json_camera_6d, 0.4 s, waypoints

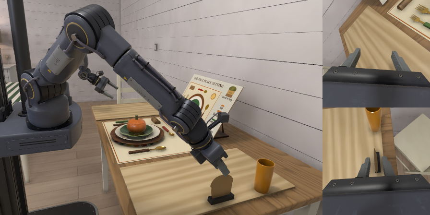R 180 182 655, 54 71 44, 37 27 -89, 30. L -323 -104 1484, 78 52 35, -23 75 -61, 79. Base. Camera 478, 4 -96 -28
{"right": {"position": [0.180, 0.182, 0.655], "rotation": [0.756, -0.644, 0.118, 0.370, 0.272, -0.888], "gripper": 0.030}, "left": {"position": [-0.323, -0.104, 1.484], "rotation": [0.588, -0.395, -0.706, -0.231, 0.754, -0.615], "gripper": 0.079}, "base": [0.000, 0.000, 0.000]}

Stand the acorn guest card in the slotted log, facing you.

{"right": {"position": [0.196, 0.235, 0.678], "rotation": [0.755, -0.647, 0.109, 0.364, 0.274, -0.890], "gripper": 0.030}, "left": {"position": [-0.323, -0.104, 1.484], "rotation": [0.588, -0.396, -0.706, -0.230, 0.754, -0.615], "gripper": 0.079}, "base": [0.000, 0.000, 0.000]}
